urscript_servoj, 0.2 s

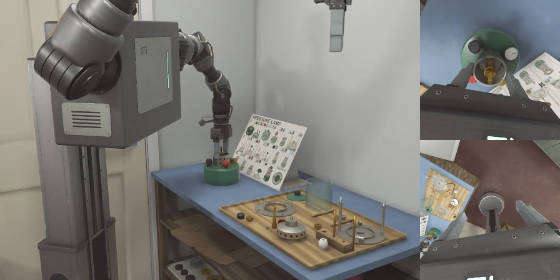R joints 141 -1 -131 70 -74 61 150, 555 -103 607, 0 0 -100, 0 -100 0, 110. L joints 70 100 -134 66 -29 25 58, 73 812 120, 0 0 -100, 20 98 0, 70. Torso joints 890. Base. Camera 580 -1041 639, -28 93 -23, 96 28 -2
servoj([2.4601, -0.0235, -2.2876, 1.2163, -1.2944, 1.0693, 2.6198]) # right
rq_move(0) # right
servoj([1.2213, 1.7477, -2.3420, 1.1558, -0.5069, 0.4288, 1.0069]) # left
rq_move(93) # left
set_torso([0.890])
set_base([0.000, 0.000, 0.0000])

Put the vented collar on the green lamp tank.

servoj([1.2215, 1.7480, -2.3413, 1.1567, -0.5074, 0.4277, 1.0067]) # left
rq_move(73) # left
set_base([0.000, 0.000, -0.0001])
